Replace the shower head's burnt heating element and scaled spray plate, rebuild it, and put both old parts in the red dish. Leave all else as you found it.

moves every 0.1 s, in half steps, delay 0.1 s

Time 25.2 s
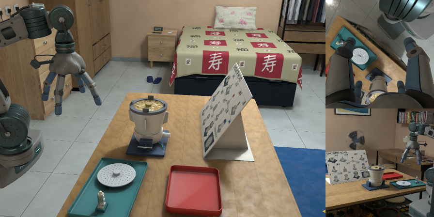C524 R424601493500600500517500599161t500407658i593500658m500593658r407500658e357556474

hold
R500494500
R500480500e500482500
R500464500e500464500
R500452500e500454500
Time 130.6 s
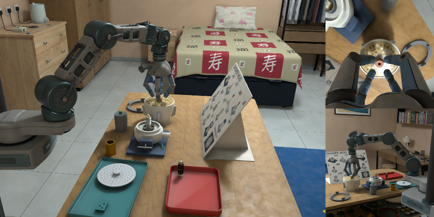C524 R496636587500600500512500599039t500471657i529500657m500529657r470500657e443558539

R500514500
R500506500
hold
hold
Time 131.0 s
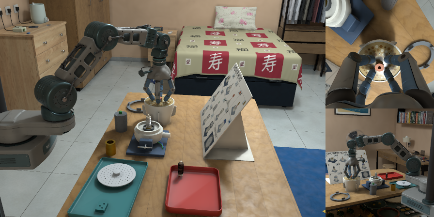C524 R496639587500600500512500599039t500471657i529500657m500529657r470500657e444559539

hold
Rt500510500i489500500m500489500r511500500
hold
Rt500511500i489500500m500489500r512500500
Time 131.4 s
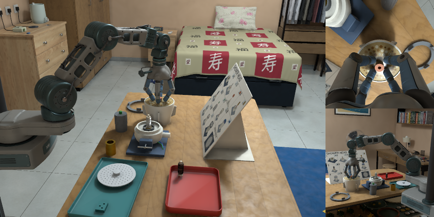C524 R496638587500600500512500599025t500478657i522500657m500522657r477500657e444559539

Rt500502499i496500498m500496498r504500498
Rt500504498i494500497m500492496r507500496
Rt500504497i493500496m500491495r508500495
R500494500m500492496
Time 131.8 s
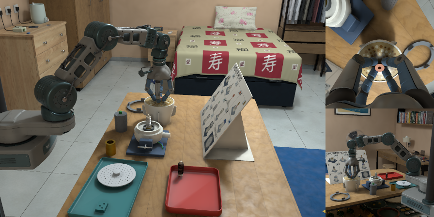C524 R496638587500600500512500599021t500480657i520500657m500520657r480500657e444559539

R500482500
R499468496m500493497r507500497
R497454488
R493452465
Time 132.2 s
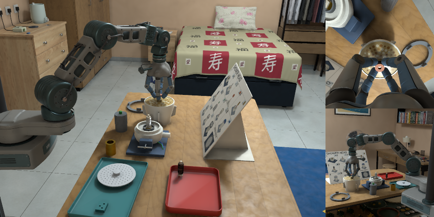C524 R496632586500600500512500599021t500480656i519500657m500520657r480500657e442557538

R488462435
R482474410
R482480399
R481484396
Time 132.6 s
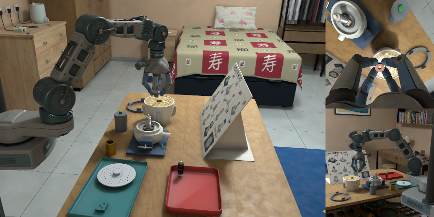C524 R493626569501600500513500599021t500480656i519500657m500520657r480500657e437549524

R478486394e467474417
R478488394
R480492394
R481504406
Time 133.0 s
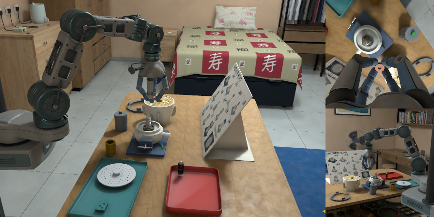C524 R488624546501600500512500599021t500480656i519500657m500520657r480500657e429543508

R485518421
R489528445
R495532470
R500528490
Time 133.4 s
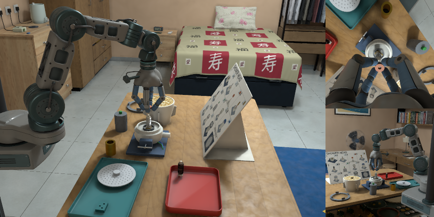C524 R486629534500600500512500599021t500480656i519500657m500520657r480500657e426542500

R501518498
R500508498
R500504500
hold
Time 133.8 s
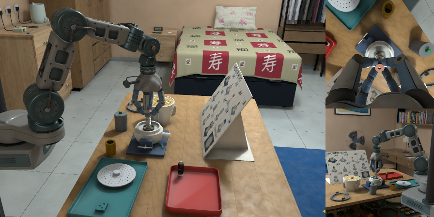C524 R486631534500600500512500599021t500480656i519500657m500520657r480500657e426542501

hold
R500500500
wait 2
R500502500
R498506499500500502500
R498510499
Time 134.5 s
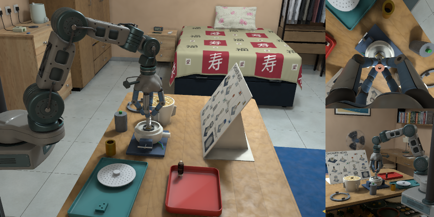C524 R486632534500600500512500599021t500480656i519500657m500520657r480500657e427542501

R500510498
R500510500
R500510500
R500510500
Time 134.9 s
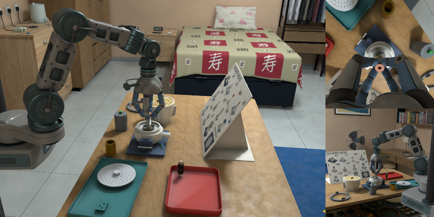C524 R486634534499600500512500599021t500480656i519500657m500520657r480500657e428543501

R500508500
R500506500
hold
hold
R500500500t500502499i497500498m500496498r503500498
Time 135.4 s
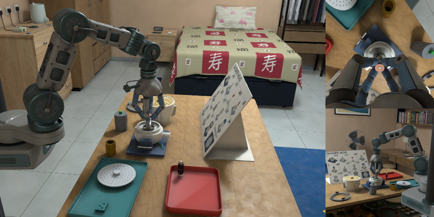C524 R486635534499600500512500599021t500480656i519500657m500520657r480500657e428543501

Rt500499500i501500500m500499500r501500500
R500498500t500498500i502500500m500502500r498500500
R500496500t500496500i504500500m500504500r496500500
R500490500t500489500i511500500m500511500r489500500
R500478500t500485500i515500500m500516500r485500500
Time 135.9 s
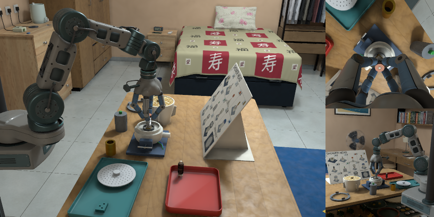C524 R486635534499600500512500599027t500477657i523500657m500523657r477500657e428543501

R498462499t500488501i513500501
R490450494500496500500m500507500
R471456484500490500500
R451468475500484500500
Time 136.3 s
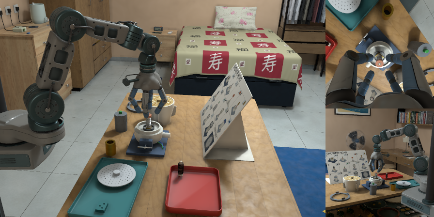C524 R484627533500600500510500599055t500463657i536500657m500537657r463500657e423541498

R431486463500480500500
R419502456500480500500
R417526454500480502500
R422544457500478502500
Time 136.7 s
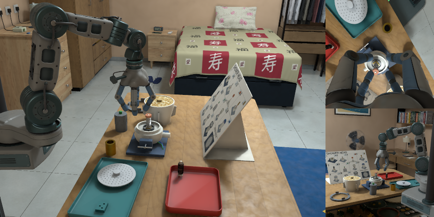C524 R469625525500600500497500600055t500463658i537500658m500537657r463500657e409537488

R429558462500478500500
R434562465500478500500
R445562470500480500500
R459558477500484500500
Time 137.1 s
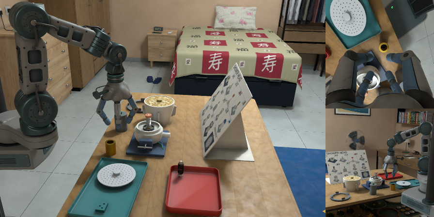C524 R454637517501600500480500598055t500463658i537500658m500537657r463500657e402536482

R474546486500490500500
R486534493
R495520497
R500512500
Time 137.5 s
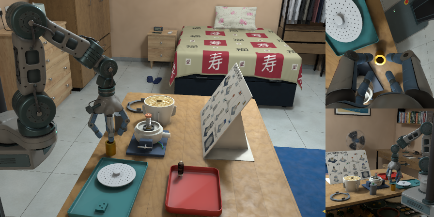C524 R450646514501600500474500597055t500463658i537500658m500537657r463500657e402537482

hold
hold
hold
R500508500
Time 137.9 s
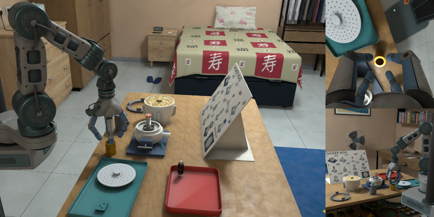C524 R450647515501600500474500597055t500463658i537500658m500537657r463500657e403537483

R500516500
R500528500499500502500e520508507
R500538500
R500536500
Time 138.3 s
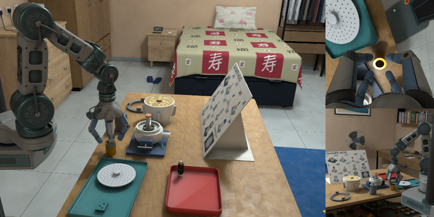C524 R450653514499600500474500597055t500463658i537500658m500537657r463500657e407538485

R500526502
R500516502
R498510500
R500504500
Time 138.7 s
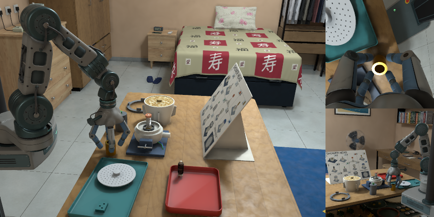C524 R450657515500600500474500597055t500463658i537500658m500537657r463500657e410539487

hold
hold
Rt500512500i488500500m500489500r511500500
hold
Rt500512500i488500500m500488500r511500500
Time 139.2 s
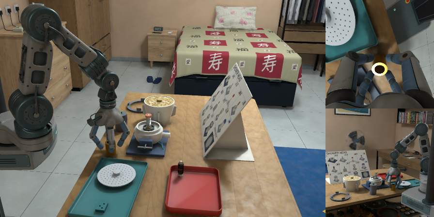C524 R450657515500600500474500597039t500472658i529500658m500530657r470500657e410539487

Rt500505500m500495500r504500500
Rt500502499i497500499m500497499
Rt500505497i492500496m500492496r506500497
Rt500508496i487500494m500487494r511500495
Rt500509496i486500494m500487494r512500495
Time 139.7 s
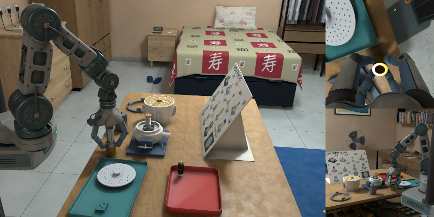C524 R450657515500600500474500597036t500474658i527500658m500528658r472500657e410539487

R500494500i487500494
R500484500
R500468500
R500450500
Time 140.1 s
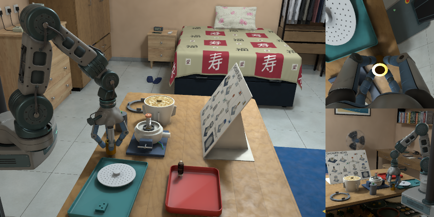C524 R450655515500600500474500597035t500474657i526500657m500528657r473500657e408538485

R505432503
R515416509
R533412517
R554420526
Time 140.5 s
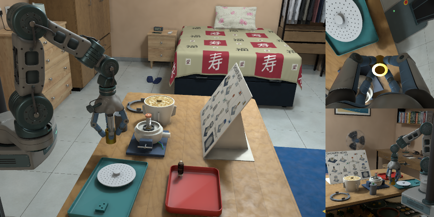C524 R452640516500600500474500597035t500474657i526500657m500528657r473500657e401537481

R569430537500500500500
R574436542
R578440543
R580446542
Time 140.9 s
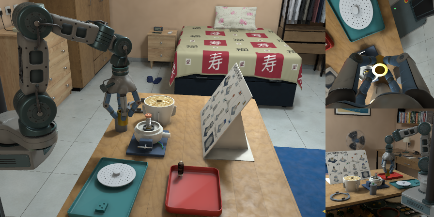C524 R466625523500600500474500597035t500474657i526500657m500528657r473500657e409538487

R580462542
R576484541
R562506534e558520535
R541520523
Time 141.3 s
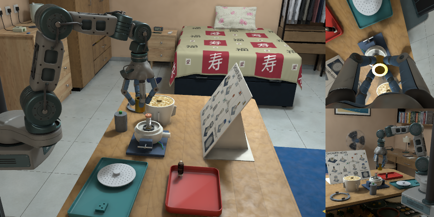C524 R482618532499600500474500597035t500474657i526500657m500528657r473500657e422541496

R521522509
R509516504
R503508503
R500504500
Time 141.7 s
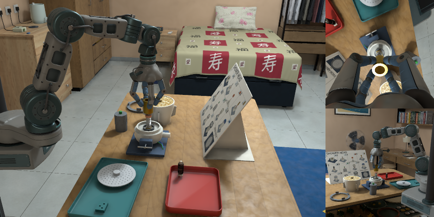C524 R486622534500600500474500597035t500474657i526500657m500528657r473500657e425542498

hold
hold
hold
R500510498
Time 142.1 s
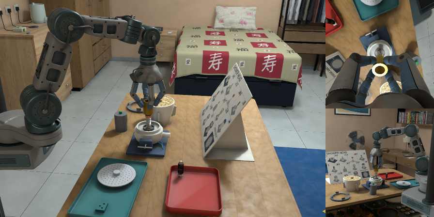C524 R486622534500600500474500597035t500474657i526500657m500528657r473500657e425542498

R500522498i488501495r512501495
R500538498502500500500
R500548500
R500544500
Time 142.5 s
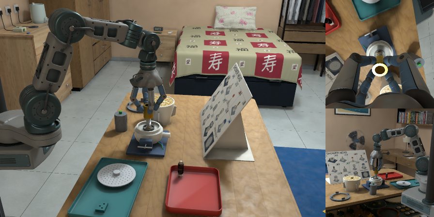C524 R486630533500600501474499597035t500474657i526500657m500528657r473500657e426543498

R500534500
R500522500
R500512498
R500504500
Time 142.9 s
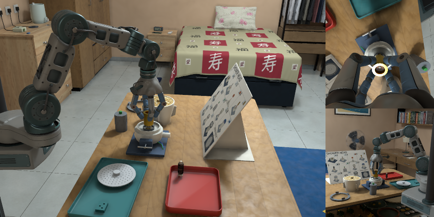C524 R486635533500600501474499597035t500474657i526500657m500528657r473500657e427544499

R500502500
hold
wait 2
R500502500
R498506500
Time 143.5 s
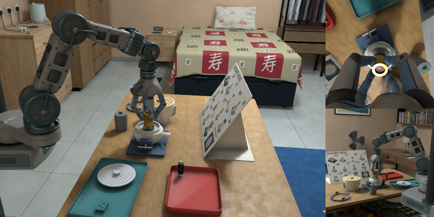C524 R486635534500600501474499597035t500474657i526500657m500528657r473500657e428544499

R498508500500500498500
R500510498
R500510498t500507497i488501495m499487495r512501495
R500510500i488501495m499487495r512501495
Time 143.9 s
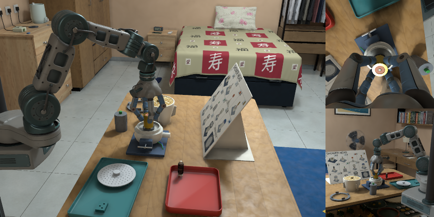C524 R486638533501600501474500597035t500474657i526500657m500528657r473500657e428544499

R500510500i488501495m499487495r512501495
R500510500i488501495m499487495r512501495
R500508500i488501495m499487495r512501495
R500506500i488501495m499487495r512501495
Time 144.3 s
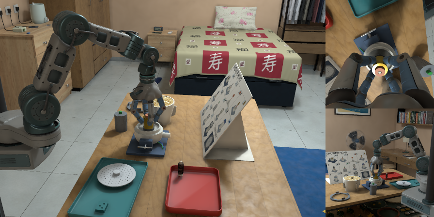C524 R486640533501600501474500597035t500474657i526500657m500528657r473500657e428545499

R500506500i488501495m499487495r512501495
Ri488501495m499487495r512501495
Ri488501496m499487495r512501495
Ri488501496m499487495r512501495
Ri488502496m499487495r512501495
Rt500506498i491501496m499490496r509501496
R500500500t500502500i497500499m500497499r503500499
Rt500499500i501500500m500501500r499500500
R500500500t500497500i503500500m500503500r497500500
R500498500t500495500i505500500m500505500r495500500
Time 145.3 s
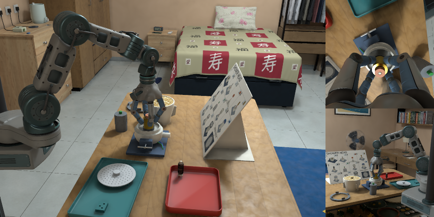C524 R486640533501600501474500597038t500473658i528500658m500529658r471500657e428545500

R500488500t500482500i518500500m500517500r483500500
R500476500t500484500i516500500m500514500r486500500
R500460500500498500500t500490500i511500500
R499446502500494500500m500503500
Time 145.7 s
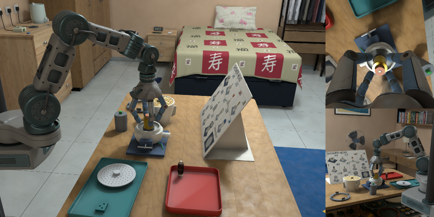C524 R486637533501600501474500597068t500457658i543500658m500543658r457500657e427544499

R490440509500486500500
R480442519500480502500
R458462539499474502500
R440484558498472500500
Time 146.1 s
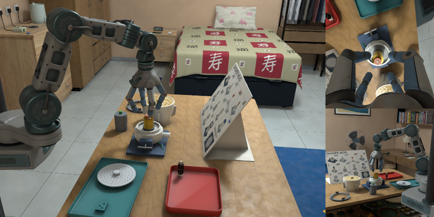C524 R483625536501600501464499593070t500456658i544500658m500545658r456500657e422541498

R428502569498472500500
R426512569500472500500
R428526569500472502500
R432536566499472502500
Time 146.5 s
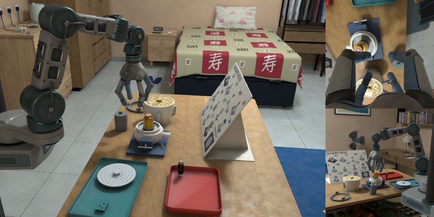C524 R468626550501600501445500584070t500456658i544500658m500545658r456500657e417540502

R440540558499474502500
R450538547500478500500
R466534531502486500500
R481528517
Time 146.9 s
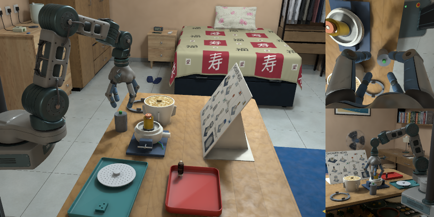C524 R456634562501600500431501573070t500456658i544500658m500545658r456500657e417540508

R491520506500498502500
R497512503
hold
hold
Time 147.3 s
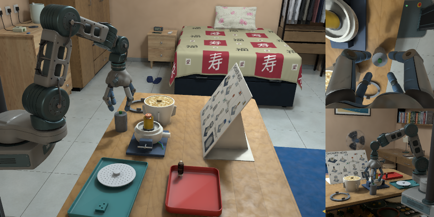C524 R454638563500600500430500572070t500456658i544500658m500545658r456500657e418541510

R500500500
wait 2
R500510500
R500522498
R500538498
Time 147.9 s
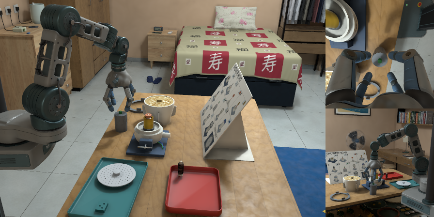C524 R454639563500600500430500572070t500456658i544500658m500545658r456500657e418541511

R500550498
R500548500e512516514
R500538500
R500524500
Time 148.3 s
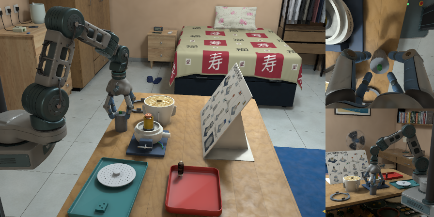C524 R454649563500600500430500572070t500456658i544500658m500545658r456500657e421544514

R500514500
hold
hold
hold
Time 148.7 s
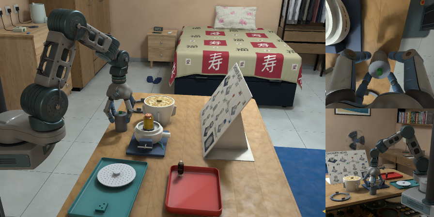C524 R454651563500600500430500572070t500456658i544500658m500545658r456500657e421545514

hold
Rt500507500i493500500m500494500r505500501
Rt500513500i487500500m500487500r511500501
Rt500513500i487500500m500487500r512500500
Rt500506500i494500500m500494500r507500500
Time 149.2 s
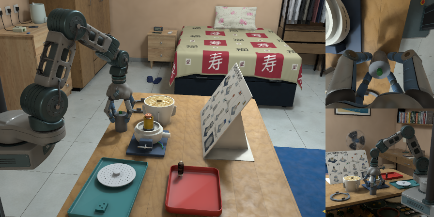C524 R454651563500600500430500572053t500465658i536500658m500537658r462500658e421545514

Rt500501499m500499499
Rt500507497i490500496m500489496r510500497
Rt500513495i481500493m500480493r518500493
Rt500517493i474500489m500474489r525500489
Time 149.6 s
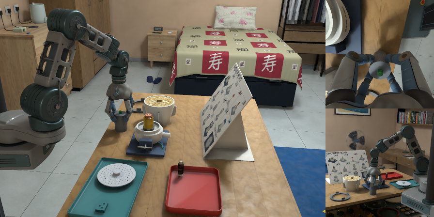C524 R454651563500600500430500572048t500468657i533500658m500535658r466500658e421545514

R500498500i475500489
R500488500
R500474500r523500490
R501454498
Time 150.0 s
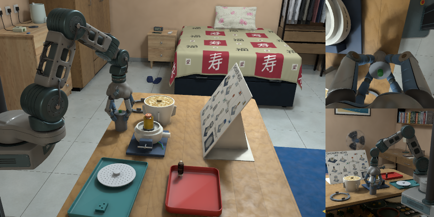C524 R454649563500600500430500572047t500468657i533500658m500534658r466500657e420544513

R503434497
R512416489
R522406480
R539412464
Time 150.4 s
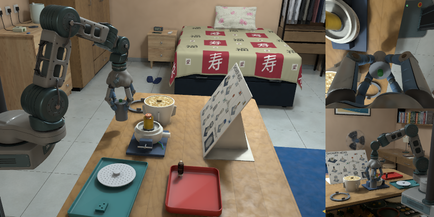C524 R457632561500600500430500572047t500468657i533500658m500534658r466500657e417540507

R556424449
R565434439
R569438436
R570448433
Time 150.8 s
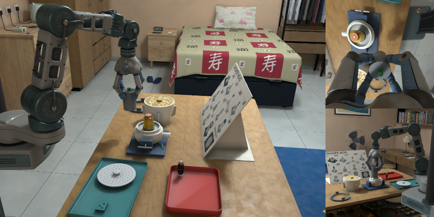C524 R469617549500600500430500572047t500468657i533500658m500534658r466500657e417539500

R572460433
R569484436
R559508446500502498500
R539528466
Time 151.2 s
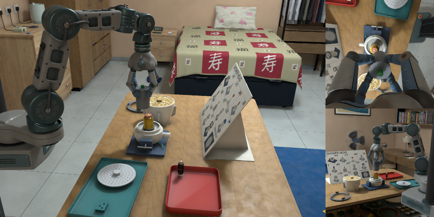C524 R483613536500600500430499572047t500468657i533500658m500534657r466500657e422541498

R519534483
R505526495
R500512500
R500504500
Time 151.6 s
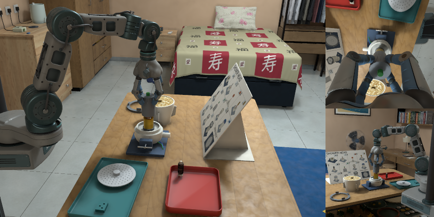C524 R486618534500600500431500572047t500468657i533500658m500534657r466500657e424542498

R500502500
R498502500
hold
R500500500
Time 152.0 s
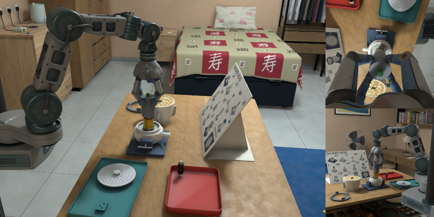C524 R486619534500600500431500572047t500468657i533500658m500534657r466500657e424542498

hold
hold
R500508500500500502500
R500518498
